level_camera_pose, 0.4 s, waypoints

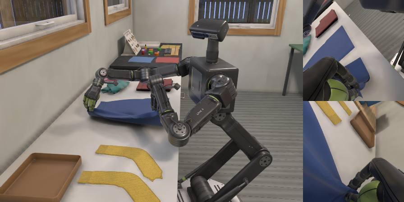R -354 648 1463, -27 96 -5, -13 -9 -99, 2, tips 15 34 125, 21 49 125, 9 51 127, -12 48 122, -27 49 109. L 50 601 1319, 0 100 -5, -13 -5 -99, 0, tips 10 -43 124, 19 -54 125, 3 -56 125, -13 -50 122, -28 -51 109. Base. Camera 1534, 0 38 93, 100 0 0
R411662616473596495487491401002t500500500i500500500m500500500r500500500l500500500 L512650580500600495487495401000t500500500i500500500m500500500r500500500l500500500 B500500500

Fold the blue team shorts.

R412656623471595492487488402000t504538481i498479489m496487493l500501500 L514640592501600500487500401000t510466481i501519491m502513494r501502500
